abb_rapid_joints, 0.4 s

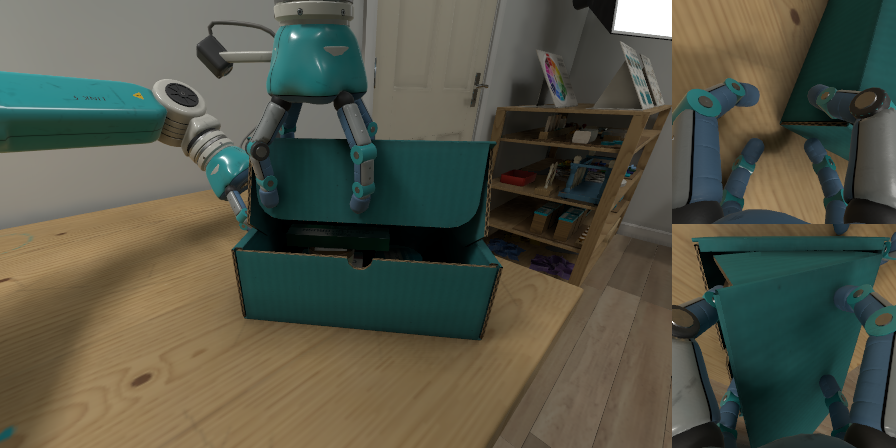R joints 97 18 -73 83 -93 90 -48, 448 45 130, 12 0 -99, 67 -74 8, 97, tips 0 -55 123, 55 0 123, 0 55 123, -55 0 124. L joints 65 36 -54 57 -65 76 -80, 558 119 35, -16 -71 -68, -14 -67 73, 53, tips 0 33 123, 34 0 123, 0 -34 123, -34 0 123. Torso joints 362. Base. Head 5 24. Camera 170 8 207, 91 7 -41, 8 -100 0
T_ROB_R: MoveAbsJ [97.2,17.8,-73.2,82.7,-93.0,89.6,-48.1], vmax, fine, tool0;
T_ROB_R: g_MoveTo 96.9;
T_ROB_R: Set_thumb [0.0,-55.1,123.4];
T_ROB_R: Set_index [55.0,0.0,123.3];
T_ROB_R: Set_middle [0.0,55.2,123.3];
T_ROB_R: Set_ring [-55.2,0.0,123.7];
T_ROB_L: MoveAbsJ [65.0,36.0,-53.8,57.0,-65.1,75.9,-80.4], vmax, fine, tool0;
T_ROB_L: g_MoveTo 53.4;
T_ROB_L: Set_thumb [0.0,33.1,122.9];
T_ROB_L: Set_index [33.6,0.0,123.0];
T_ROB_L: Set_middle [0.0,-33.7,122.8];
T_ROB_L: Set_ring [-33.9,0.0,123.4];
Set_torso [362.4];
Set_base [0.0,0.0,0.0];
Set_head [4.6,24.0];

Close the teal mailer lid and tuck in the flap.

T_ROB_R: MoveAbsJ [95.8,18.3,-76.0,89.9,-98.1,87.2,-41.6], vmax, fine, tool0;
T_ROB_R: g_MoveTo 98.9;
T_ROB_R: Set_thumb [0.0,-55.8,123.4];
T_ROB_R: Set_index [55.9,0.0,123.4];
T_ROB_R: Set_middle [0.0,56.4,123.4];
T_ROB_R: Set_ring [-56.2,0.0,123.7];
T_ROB_L: MoveAbsJ [64.9,36.0,-53.8,57.0,-65.1,75.9,-80.5], vmax, fine, tool0;
T_ROB_L: g_MoveTo 46.7;
T_ROB_L: Set_thumb [0.0,30.3,122.9];
T_ROB_L: Set_index [30.3,0.0,123.0];
T_ROB_L: Set_middle [0.0,-31.7,123.8];
T_ROB_L: Set_ring [-30.4,0.0,123.3];
Set_base [0.1,0.0,0.0];
